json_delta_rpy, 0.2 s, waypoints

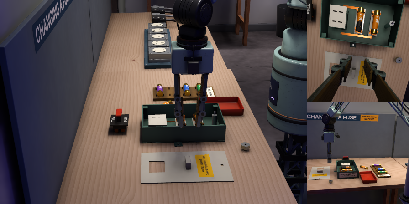R 579 608 125, 1 1 -100, -100 0 -1, 41. Camera 703 1812 756, -1 -90 -43, -100 2 -2

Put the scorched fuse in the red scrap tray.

{"arm": {"position": {"x": -6.8, "y": -52.7, "z": 0.0}, "rotation": {"roll": -0.8, "pitch": 0.5, "yaw": 0.0}}}
